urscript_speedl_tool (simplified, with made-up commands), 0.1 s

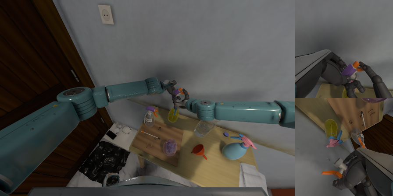R 194 420 439, 3 2 100, -60 80 0, 42, tips 15 8 124, 15 86 125, 6 44 69. L 166 411 446, 69 72 0, 0 -1 -100, 17, tips 13 -28 124, 21 -60 125, 3 -60 126. Base. Head 0 46. Camera 744, 0 72 70, 100 0 0

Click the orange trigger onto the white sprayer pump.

right: speedl(in_tool([0.003, 0.001, -0.065, 0.00, 0.00, 0.00]), a=5)
right: rq_move(153)
right: set_thumb([-0.001, 0.011, -0.001])
right: set_index([0.000, 0.000, 0.000])
right: set_middle([0.000, -0.004, 0.011])
left: speedl(in_tool([0.000, 0.000, 0.000, 0.00, 0.00, 0.00]), a=5)
left: rq_move(249)
left: set_thumb([0.000, 0.000, 0.000])
left: set_index([0.000, 0.000, 0.000])
left: set_middle([0.000, 0.000, 0.000])
set_base([0.000, 0.000, 0.00])
set_head([0.00, 0.00])
